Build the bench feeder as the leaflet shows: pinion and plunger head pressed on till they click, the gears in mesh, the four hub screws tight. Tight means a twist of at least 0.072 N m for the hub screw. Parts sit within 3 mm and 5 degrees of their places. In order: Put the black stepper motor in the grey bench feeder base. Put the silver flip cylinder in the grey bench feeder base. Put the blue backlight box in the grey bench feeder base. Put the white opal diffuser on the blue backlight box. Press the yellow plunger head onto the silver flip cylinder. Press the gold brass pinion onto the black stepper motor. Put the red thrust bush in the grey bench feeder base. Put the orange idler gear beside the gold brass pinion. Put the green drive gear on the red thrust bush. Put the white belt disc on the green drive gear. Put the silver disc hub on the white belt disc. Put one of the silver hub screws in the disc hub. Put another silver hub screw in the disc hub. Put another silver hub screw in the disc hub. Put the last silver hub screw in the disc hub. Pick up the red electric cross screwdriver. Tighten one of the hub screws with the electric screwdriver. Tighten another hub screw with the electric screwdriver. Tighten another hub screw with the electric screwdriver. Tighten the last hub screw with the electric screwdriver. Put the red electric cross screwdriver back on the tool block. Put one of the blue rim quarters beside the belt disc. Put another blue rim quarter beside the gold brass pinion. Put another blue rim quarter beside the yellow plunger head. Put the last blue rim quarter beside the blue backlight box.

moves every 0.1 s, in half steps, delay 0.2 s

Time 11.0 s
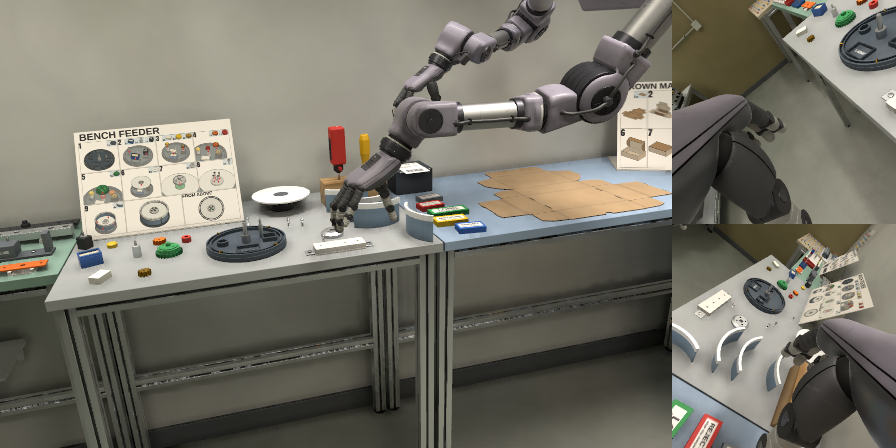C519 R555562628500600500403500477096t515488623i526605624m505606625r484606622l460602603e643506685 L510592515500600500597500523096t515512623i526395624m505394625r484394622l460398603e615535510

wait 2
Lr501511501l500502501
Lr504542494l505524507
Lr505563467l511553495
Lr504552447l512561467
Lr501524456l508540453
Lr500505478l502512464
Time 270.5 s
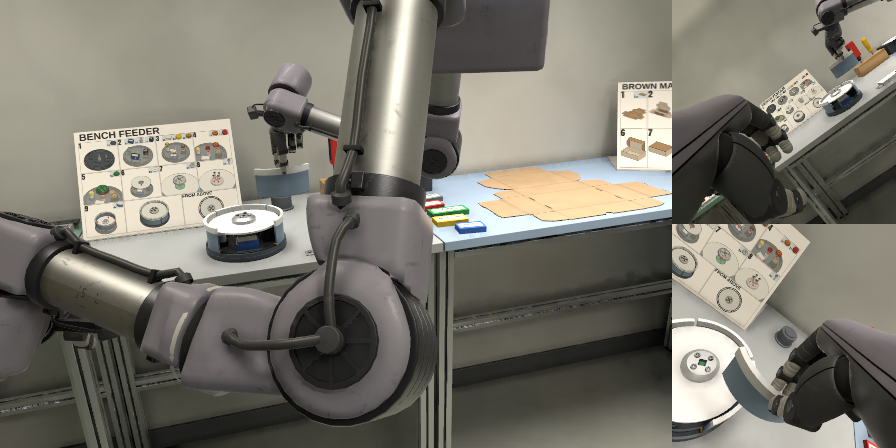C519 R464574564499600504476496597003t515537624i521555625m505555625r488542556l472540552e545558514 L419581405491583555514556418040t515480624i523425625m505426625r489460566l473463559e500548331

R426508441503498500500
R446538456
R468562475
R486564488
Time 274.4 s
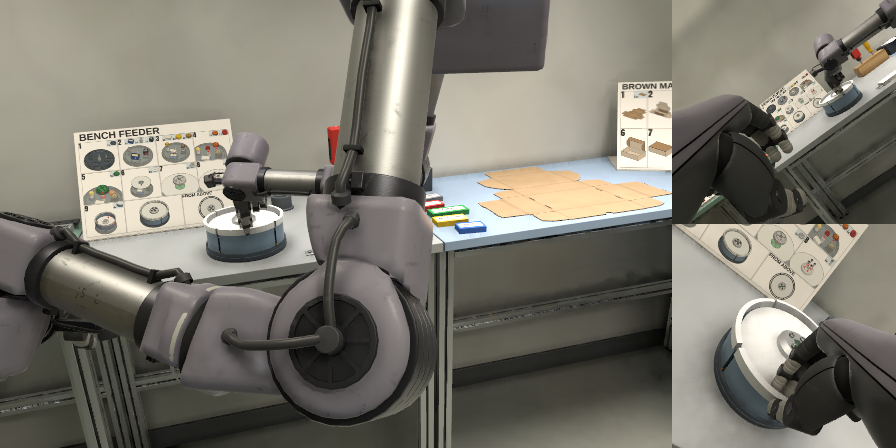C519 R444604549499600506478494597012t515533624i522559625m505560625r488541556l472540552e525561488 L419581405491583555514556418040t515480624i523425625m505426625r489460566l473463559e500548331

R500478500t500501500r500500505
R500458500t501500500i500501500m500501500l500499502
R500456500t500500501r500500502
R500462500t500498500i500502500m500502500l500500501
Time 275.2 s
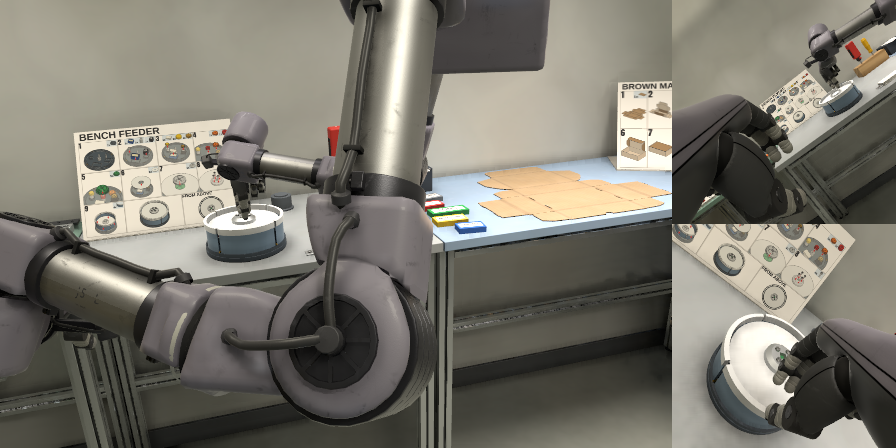C519 R444594549498600506478494597021t515529624i522565625m505565625r489540566l473538559e524560488 L419581405491583555514556418040t515480624i523425625m505426625r489460566l473463559e500548331

R500482500t500495500i500505500m500505500
R500480500t500499500i500501500m500501500
R500482500t500496500i500504500m500504500
R500482500t500499500i500501500m500501500
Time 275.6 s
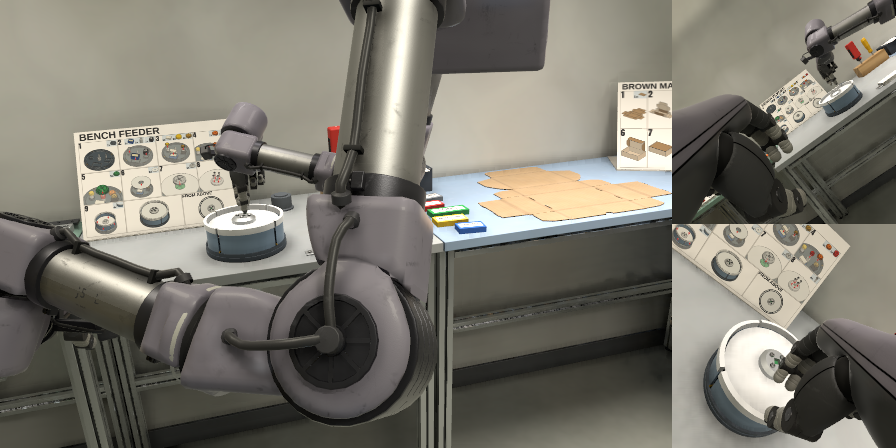C519 R444589549498600506478494597026t515526625i522568625m505568625r489540566l473538560e523560488 L419581405491583555514556418040t515480624i523425625m505426625r489460566l473463559e500548331

R500480500t500496500i500504500m500504500
R500480500t500499500i500501500m500501500
R500482500t500496500i500504500m500504500
R500482500t500499500i500501500m500501500
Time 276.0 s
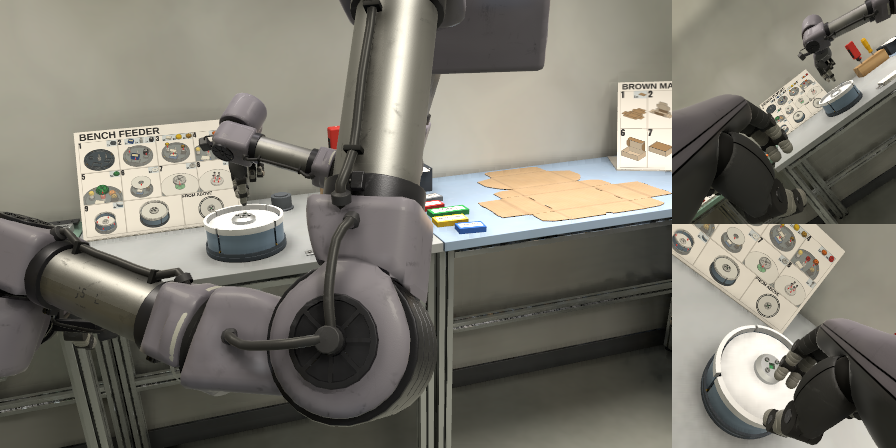C519 R444585549498600506478494597033t515523625i523571625m505571625r489540566l473538560e522560488 L419581405491583555514556418040t515480624i523425625m505426625r489460566l473463559e500548331

R500480500t500496500i500504500m500504500
R500478500t500493500i501506500m500506500
R500466500t500490500i501509500m500509500
R500456500t500491500i501508500m500508500
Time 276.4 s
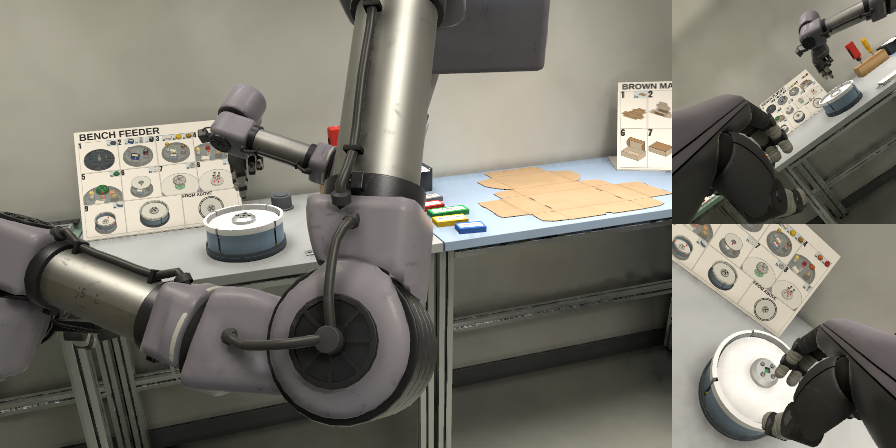C519 R444581549498600506478494597038t515520625i523574625m505574625r489540566l473538560e521560489 L419581405491583555514556418040t515480624i523425625m505426625r489460566l473463559e500548331

R498454501
R498458501
R500476500
R500492500
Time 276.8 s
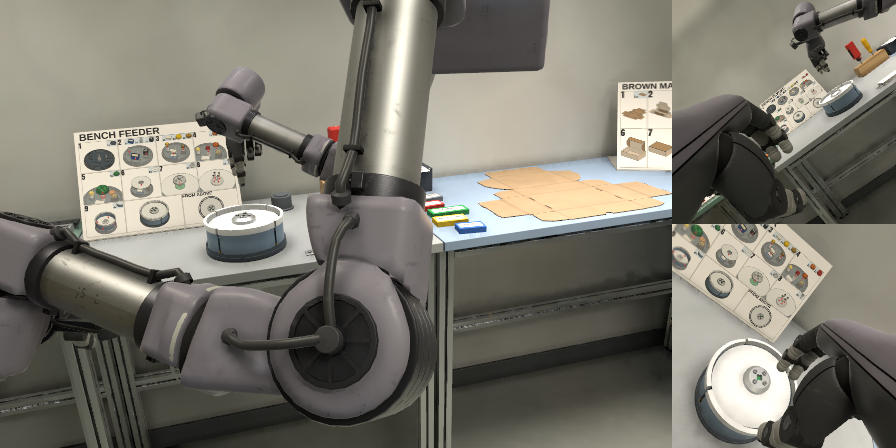C519 R444571549498600506478494597058t515510625i524583625m505583625r489540566l473538560e517558490 L419581405491583555514556418040t515480624i523425625m505426625r489460566l473463559e500548331

hold
R500500500
hold
hold
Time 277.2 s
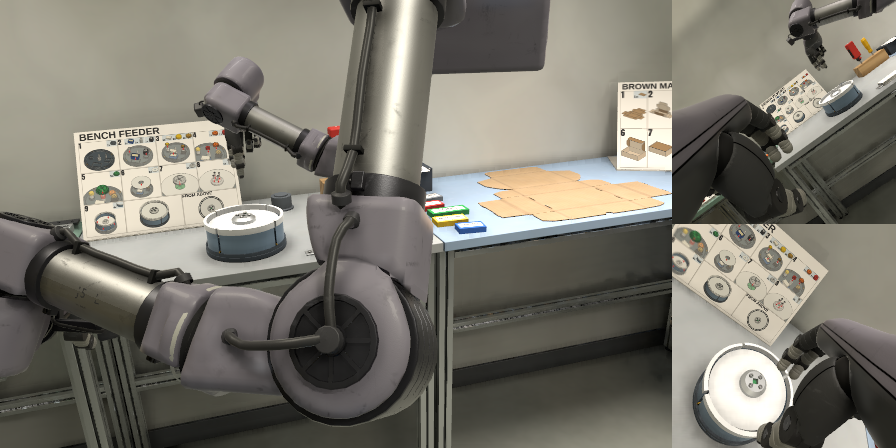C519 R444569549498600506478494597059t515510625i524584625m505584625r489540566l473538560e516558490 L419581405491583555514556418040t515480624i523425625m505426625r489460566l473463559e500548331

hold
hold
hold
hold
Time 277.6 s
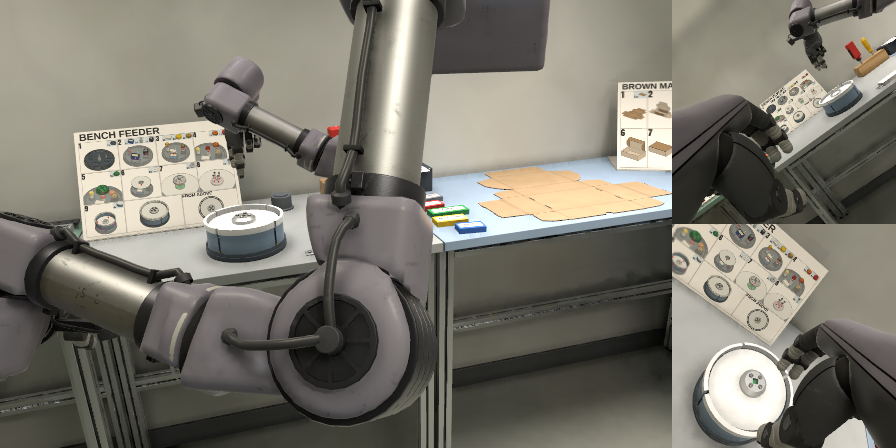C519 R444569549499600506478494597059t515510625i524584625m505584625r489540566l473538560e516558490 L419581405491583555514556418040t515480624i523425625m505426625r489460566l473463559e500548331

hold
hold
hold
hold
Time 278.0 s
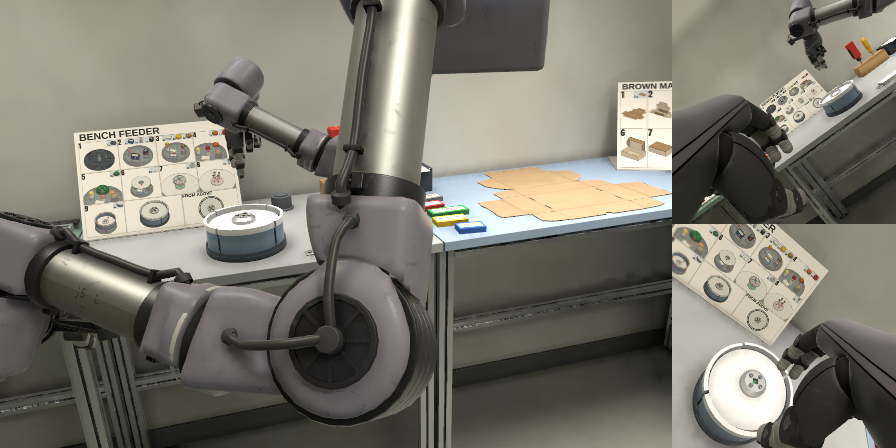C519 R444569549499600506478494597059t515510625i524584625m505584625r489540566l473538560e516558490 L419581405491583555514556418040t515480624i523425625m505426625r489460566l473463559e500548331

done
